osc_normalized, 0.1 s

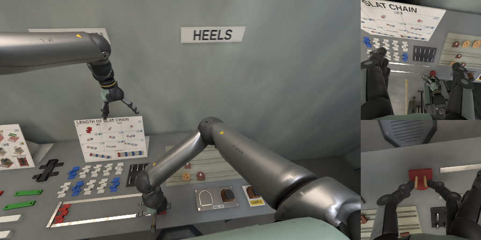R 277 75 851, 0 1 -100, 8 100 1, 23, tips 0 -21 145, 23 103 129, 0 19 147, -23 98 133. L 640 222 1197, 0 0 -100, 0 -100 0, 126, tips 0 76 145, 23 -74 147, 0 -74 147, -23 -74 147. Base. Camera 138 -10 1593, 71 -10 -69, -14 -99 0

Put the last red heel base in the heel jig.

[0.000, 0.000, 0.000, 0.000, 0.000, 0.000, 0.89, 0.000, 0.027, -0.008, 0.000, -0.020, 0.015, 0.000, -0.039, -0.014, 0.000, -0.018, 0.017, 0.000, 0.000, 0.000, 0.000, 0.000, 0.000, -1.00, 0.000, 0.000, 0.000, 0.000, 0.000, 0.000, 0.000, 0.000, 0.000, 0.000, 0.000, 0.000, 0.000, 0.000, 0.000]
